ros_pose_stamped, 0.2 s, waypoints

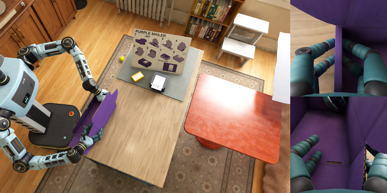R 542 -153 822, 36 87 -33, 93 -32 17, 69, tips 18 -42 131, 19 43 131, -19 43 131, -19 -43 131. L 616 48 822, 63 -22 -74, -33 -94 0, 4, tips 19 10 127, 19 -11 128, -19 -11 128, -19 9 128. Base. Camera 843 -471 2094, 0 43 -90, 99 10 5
right_pose: {position: {x: 0.5424, y: -0.1525, z: 0.8221}, orientation: {x: -0.636, y: -0.513, z: -0.506, w: 0.278}}
right_gripper: {position: 0.0693}
right_thumb: {thumb_x: 0.0185, thumb_y: -0.0424, thumb_z: 0.1307}
right_index: {index_x: 0.0186, index_y: 0.0431, index_z: 0.1312}
right_middle: {middle_x: -0.0186, middle_y: 0.0431, middle_z: 0.1310}
right_ring: {ring_x: -0.0186, ring_y: -0.0428, ring_z: 0.1310}
left_pose: {position: {x: 0.6162, y: 0.0481, z: 0.8215}, orientation: {x: 0.921, y: -0.157, z: 0.352, w: 0.059}}
left_gripper: {position: 0.0040}
left_thumb: {thumb_x: 0.0186, thumb_y: 0.0097, thumb_z: 0.1275}
left_index: {index_x: 0.0186, index_y: -0.0105, index_z: 0.1283}
left_middle: {middle_x: -0.0186, middle_y: -0.0108, middle_z: 0.1283}
left_ring: {ring_x: -0.0186, ring_y: 0.0087, ring_z: 0.1276}
base: {forward: 0.0000, left: 0.0000, turn_left: 0.000}

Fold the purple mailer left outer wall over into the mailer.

right_pose: {position: {x: 0.5421, y: -0.1498, z: 0.8133}, orientation: {x: -0.634, y: -0.517, z: -0.506, w: 0.271}}
right_gripper: {position: 0.0670}
right_thumb: {thumb_x: 0.0185, thumb_y: -0.0433, thumb_z: 0.1309}
right_index: {index_x: 0.0186, index_y: 0.0401, index_z: 0.1309}
right_middle: {middle_x: -0.0186, middle_y: 0.0428, middle_z: 0.1302}
right_ring: {ring_x: -0.0186, ring_y: -0.0547, ring_z: 0.1303}
left_pose: {position: {x: 0.6168, y: 0.0496, z: 0.8300}, orientation: {x: 0.899, y: -0.153, z: 0.406, w: 0.069}}
left_gripper: {position: 0.0000}
left_thumb: {thumb_x: 0.0187, thumb_y: -0.0082, thumb_z: 0.1175}
left_index: {index_x: 0.0186, index_y: 0.0202, index_z: 0.1073}
left_middle: {middle_x: -0.0186, middle_y: 0.0203, middle_z: 0.1068}
left_ring: {ring_x: -0.0186, ring_y: -0.0211, ring_z: 0.1067}
base: {forward: 0.0000, left: 0.0000, turn_left: -0.001}
